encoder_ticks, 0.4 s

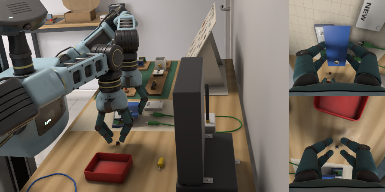R joints 128 39 -102 116 -60 93 60, 369 -118 41, 1 -7 -100, -97 -23 0, 17, tips 19 -17 131, 19 17 131, -19 17 131, -19 -17 131. L joints 128 32 -103 112 -54 84 87, 364 58 40, -4 -5 -100, 98 21 -5, 45, tips 19 30 130, 19 -31 131, -19 -31 131, -19 30 131. Torso joints 476. Base. Camera 679 -940 517, -24 89 -39, 97 22 -9
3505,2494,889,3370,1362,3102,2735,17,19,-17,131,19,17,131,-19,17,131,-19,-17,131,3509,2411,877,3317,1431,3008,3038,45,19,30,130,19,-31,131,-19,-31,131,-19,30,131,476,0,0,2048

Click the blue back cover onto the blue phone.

3487,2496,876,3388,1340,3080,2750,17,19,-17,131,19,16,131,-19,17,131,-19,-17,131,3508,2435,885,3392,1442,2976,3084,30,19,-6,116,20,23,95,-18,22,94,-17,-23,97,476,0,0,2048
